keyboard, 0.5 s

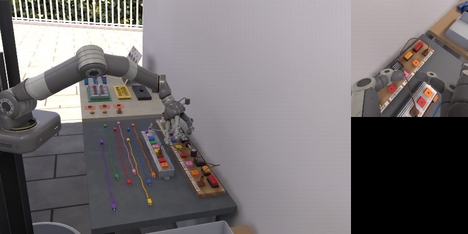R 95 672 1357, 53 77 -36, -54 -2 -84, 24, tips 0 -25 157, 30 125 157, 0 22 160, -30 124 157. Base. Camera 863, 2 39 92, 100 -6 0

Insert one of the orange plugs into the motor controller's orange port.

> a78 r10 w113 i11 e15 j15
